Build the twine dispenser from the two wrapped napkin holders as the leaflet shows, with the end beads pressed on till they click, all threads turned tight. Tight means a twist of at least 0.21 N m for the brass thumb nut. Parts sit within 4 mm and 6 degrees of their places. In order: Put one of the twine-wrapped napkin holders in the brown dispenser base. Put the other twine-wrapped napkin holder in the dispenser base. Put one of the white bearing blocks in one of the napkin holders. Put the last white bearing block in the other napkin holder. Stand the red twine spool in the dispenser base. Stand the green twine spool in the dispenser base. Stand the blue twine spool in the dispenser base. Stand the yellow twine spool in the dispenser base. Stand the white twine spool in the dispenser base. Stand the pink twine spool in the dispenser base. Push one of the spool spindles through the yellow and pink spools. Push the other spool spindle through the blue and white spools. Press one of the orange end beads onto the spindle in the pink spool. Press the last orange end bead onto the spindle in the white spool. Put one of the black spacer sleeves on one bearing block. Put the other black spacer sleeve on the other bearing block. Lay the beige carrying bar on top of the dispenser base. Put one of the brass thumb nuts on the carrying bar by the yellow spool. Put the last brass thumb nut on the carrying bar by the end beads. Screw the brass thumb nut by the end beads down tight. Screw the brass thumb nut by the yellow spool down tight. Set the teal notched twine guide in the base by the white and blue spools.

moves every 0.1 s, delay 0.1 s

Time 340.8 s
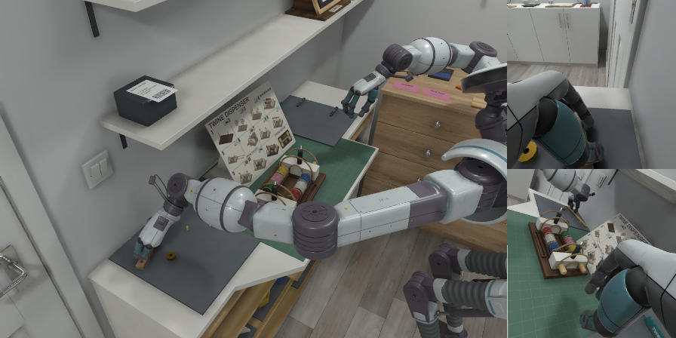C539 R599703593484598494406482469028t521534653i530582655m506582654e734674652 L406749462451587510521500598016t521468653i523417655m508446593e536687424

L500483501499501499500
L501479502498505499500
L502485504496512498500
L502493505495516497500
L502496506495518496500
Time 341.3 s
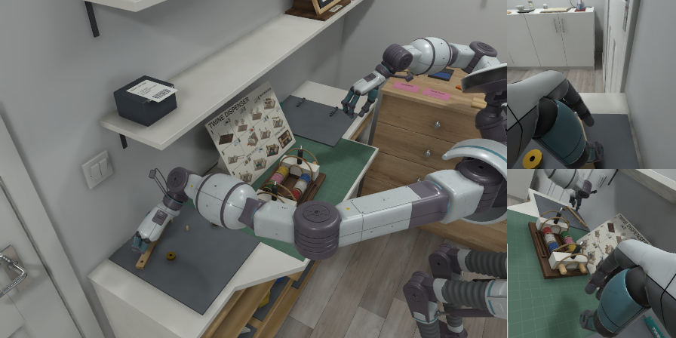C539 R599703593484598494407482469028t521534653i530582655m506582654e734674652 L407743463454588511528503596016t521467653i523417655m508446593e536685422

L502498506496515497500
hold
hold
L500500500500500500500
hold
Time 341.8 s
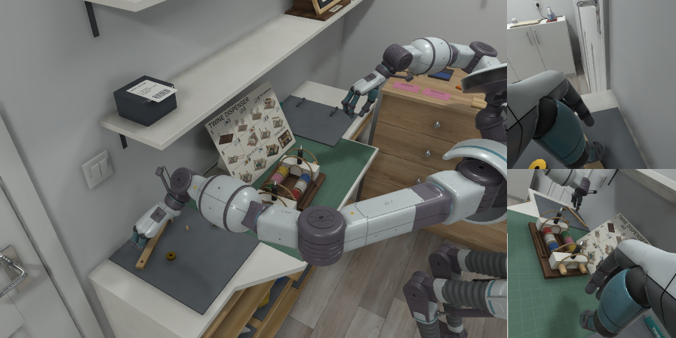C539 R599703593484598494406482469028t521534653i530582655m506582654e734674652 L407742466460590514546507589016t521467653i523417655m508446593e538685417

hold
Lt500505501i500494501m500500505
Lt500519503i499480503m499495525
Lt500529502i504465501m497469551
Lt500538498i507465498m496442551
Lt500527496i507478496m499434530
Lt500516496i504489497
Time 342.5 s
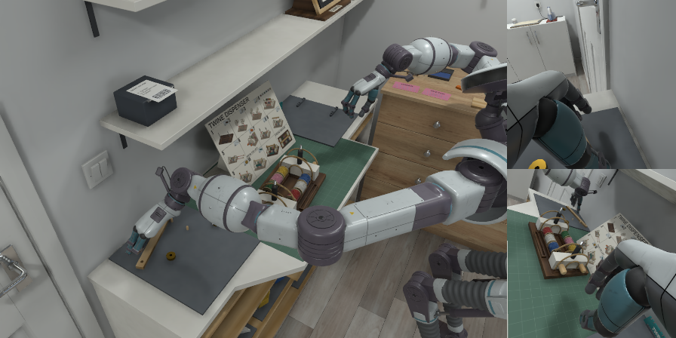C539 R599703593484598494407482469028t521534653i530582655m506582654e734674652 L407742466460590514546507589079t521498656i526381656m505415646e538685417

Lm501480500
Lm500493500
hold
hold
hold
L501499502498507498500t500492502i500507501m500503500e502496495
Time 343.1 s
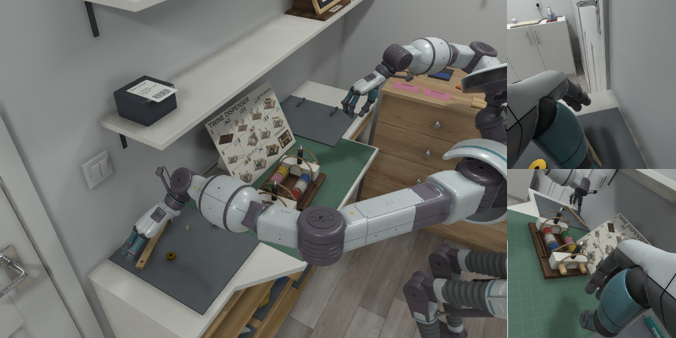C539 R599703593484598494407482469028t521534653i530582655m506582654e734674652 L407742466460590514546507589119t521514652i530371653m506370654e538685417

L502498505496515497500t500488502i500510501m500506500
L503497506494519497500t500487501i500511501m500509500
L503497507494519497500t500488500i500510500m500510500
L503498507494518496500t500490500i500510500m500510500
L503498508495518496500t500490500i500510500m500510500
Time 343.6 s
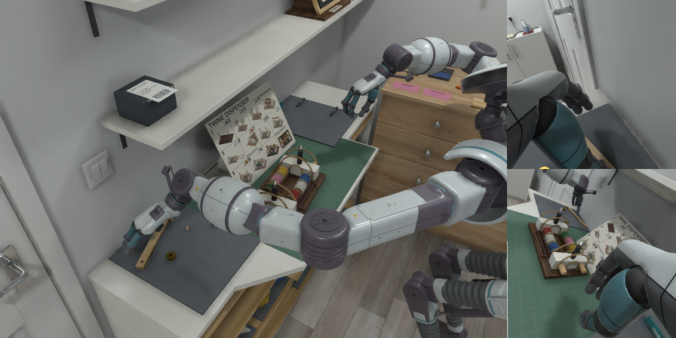C539 R599703593483598494407482469028t521534653i530582655m506582654e734674652 L409741468467593515565511576096t521498653i530384655m506379654e539684413

L503497508495518496500t500490500i500510500m500511500
L502497506495519496500t500489500i500510500m500511500
L502497507495519496500t500490500i500511500m500511500e502495495
L502497507495518497500t500491500i500511500m500510500
L503496508495518497500t500492500i500505500m500510500
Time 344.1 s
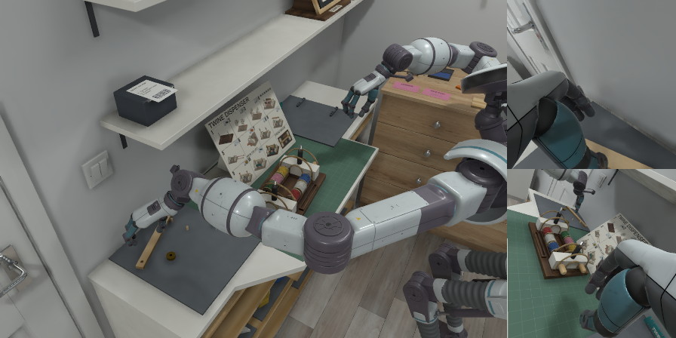C539 R599703593484598494407482469028t521534653i530582655m506582654e733674652 L411741471479597514586511550063t521482653i530401655m506397654e541683410

L503498507495518496500t500499500i500505500m500511500
L503498507495519496500t500498500i500504500m500505500
L502498508495519496500t500497500m500504500
L503497508495518497500m500501500
L503498508494518496500t500499500m500501500
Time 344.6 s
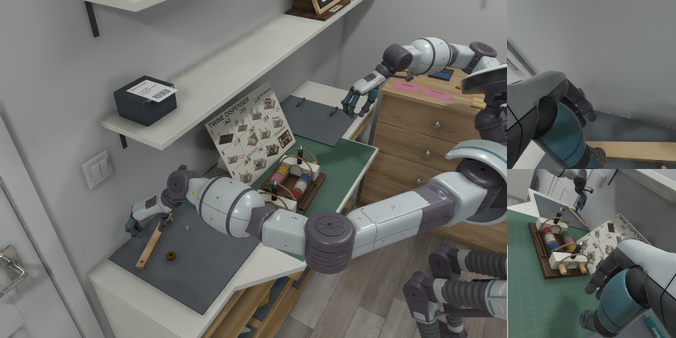C539 R599703593484598494407482469028t521534653i530582655m506582654e733674652 L412739475490599510598508519045t521476653i530411655m506409654e541682410

L503498508494518496500t500499500
L502497509495519496500
L503497508495518496500
L503498507495517497500e498495507
L502499505497511498500
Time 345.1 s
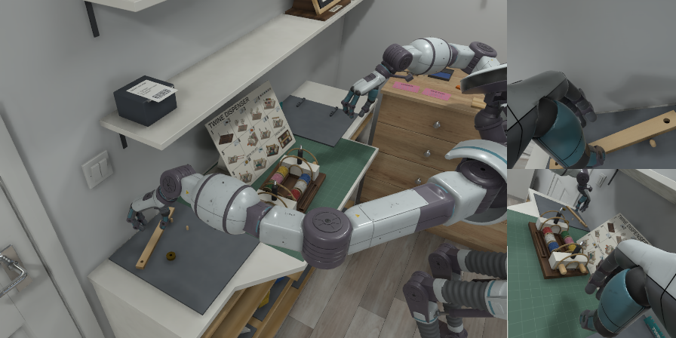C539 R599703593484598494406482469028t521534653i530582655m506582654e733674652 L414738479498600502599502487043t521474654i530411655m506410654e539682413

hold
hold
L500500500500500500500
hold
L500509500
L500525499
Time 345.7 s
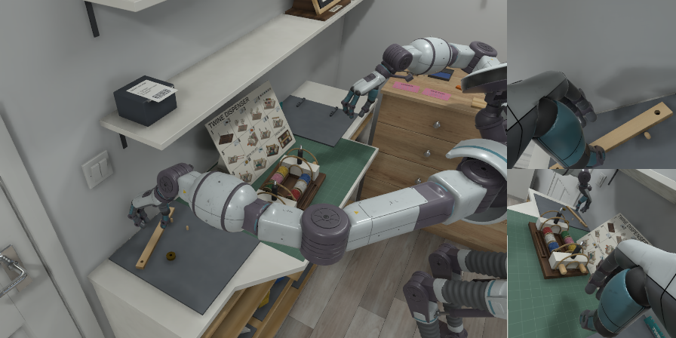C539 R599703593484598494406482469028t521534653i530582655m506582654e734674652 L415738480500600499597500477042t521474654i530411655m506410654e539680415

L500535499
L499530499
L499518500
L500508500
hold
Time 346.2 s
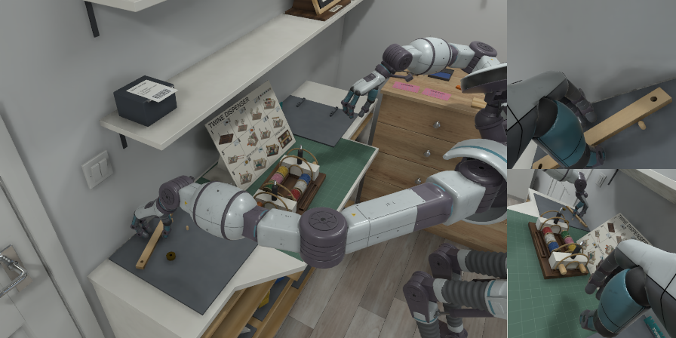C539 R599703593484598494406483469028t521534653i530582655m506582654e734674652 L415750480500600499597500477042t521474653i530411655m506410654e539684415

hold
Lt500497500i500504500m500503500
Lt501493500i500507500m500507500
Lt501489500i500510500m500510500
Lt501488500m500511500
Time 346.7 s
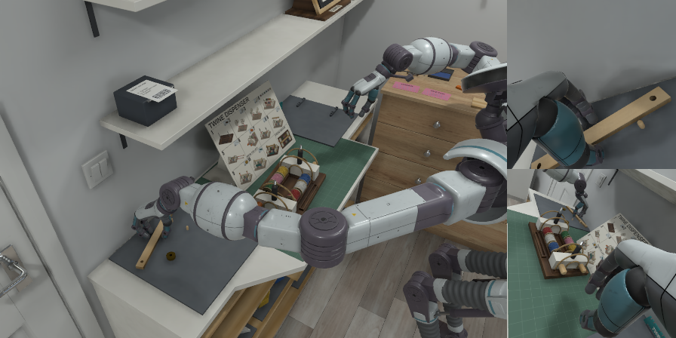C539 R599703593483598494407482469028t521534653i530582655m506582654e734674652 L415750480500600499597500477034t521470654i530416655m506415655e539684415

Lt500495500i500505500m500505500
Lt500499499i500501500m500500499
Lt501492498i500505499m500501499
Lt501484495i500509497m500504498
Lt502480494i500512496m500506498
hold
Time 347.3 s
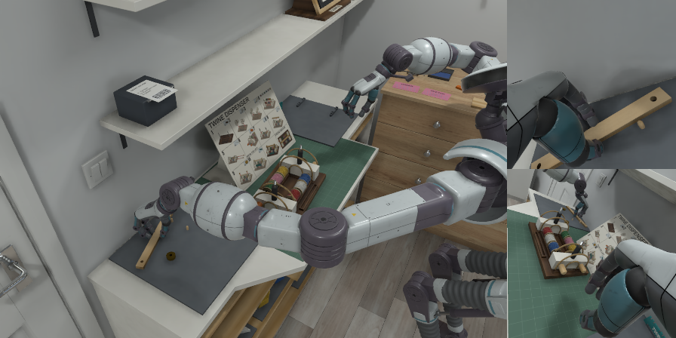C539 R599703593484598494407482469028t521534653i530582655m506582654e734674652 L415750480500600499597500477021t521463653i530422655m506421654e539684415

Li499512496m500507498
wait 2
L501491500
L504481502
L515472508500501500500
L529470515500504500500
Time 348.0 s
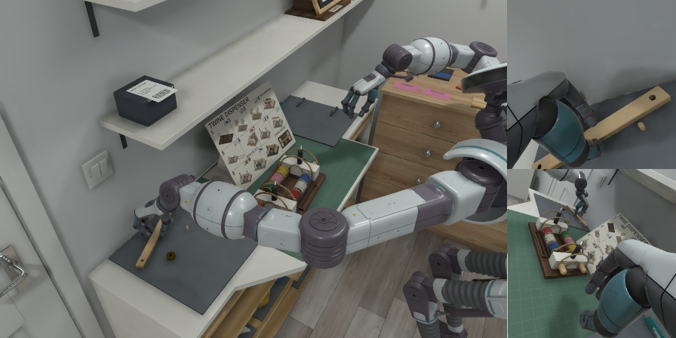C539 R599703593484598494406483469028t521534653i530582655m506582654e734674652 L415747480500600499597500477020t521463653i529422654m505422654e539683414

L538470521500506500500e509490478
L542471523500506499500
L543473525500506499500
L543473524500506499500
L543474524500507499500
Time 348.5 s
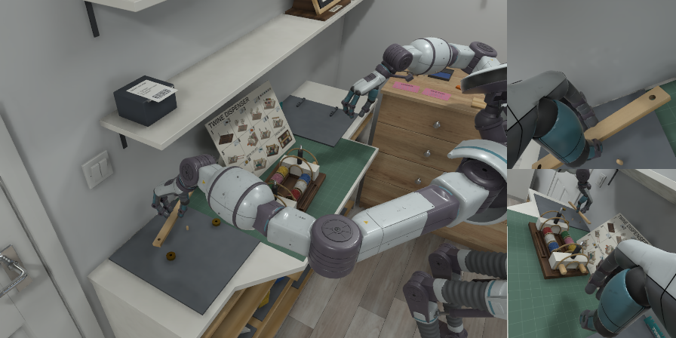C539 R599703593483598494407482469028t521534653i530582655m506582654e733674652 L433733490499600499595500469020t521463653i529422654m505422654e544680404

L543474523500507499500
L544474524500505499500
L546475525500504499500
L547475526e502495496
L547477525500502498500e501494498
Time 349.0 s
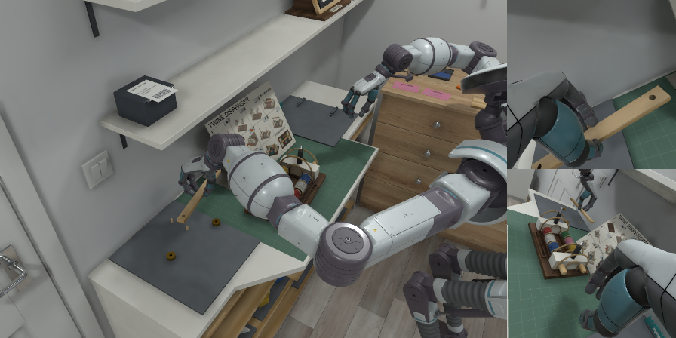C539 R599703593484598494407482469028t521534653i530582655m506582654e733674652 L455720502499600499592501461020t522463653i529422654m505422654e547679398

L548478525e501495500
L549481524500501499500e500496502
L550484524500502499500t501482495e500497501
L551487524e500495503
L551492522500502499500
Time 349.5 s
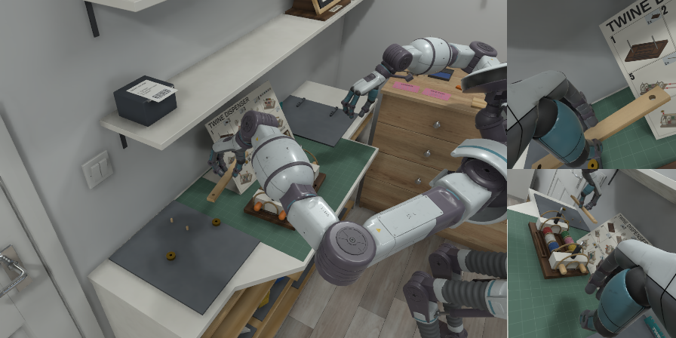C539 R599703593484598494406483469028t521534653i530582655m506582654e734674652 L479710514499600499591501458020t521463653i529422654m505422654e548677397

L550495521499502499500
L550499520499502499500
L551501521500502499500
L552504521500502499500
L553504521500503499500
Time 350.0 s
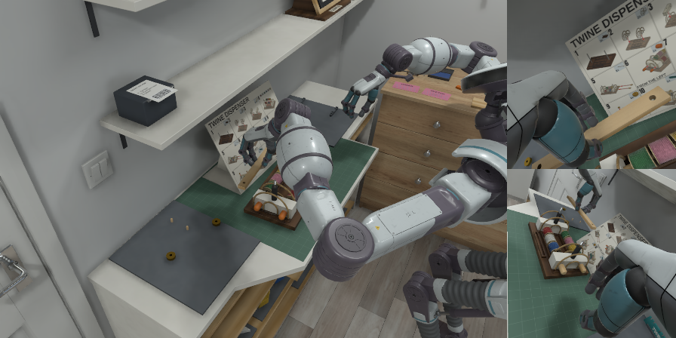C539 R599703593484598494406482469028t521534653i530582655m506582654e733674652 L504708524499600499590501456020t521463653i529422654m505422654e547676399

L553505521e494493513
L550505519500502499500
L533503512
hold
L501500500
